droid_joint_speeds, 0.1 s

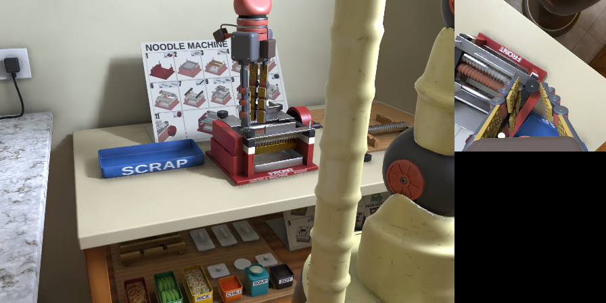R joints -13 -9 23 108 -1 58 155, 451 97 157, -1 -1 -100, -62 79 0, 35. Torso joints 115. Camera -359 430 432, 87 -30 -38, -32 -95 0

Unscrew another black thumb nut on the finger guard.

[-0.01, 0.01, 0.00, -0.01, 0.00, 0.00, 0.01, 0.74, 0.000]
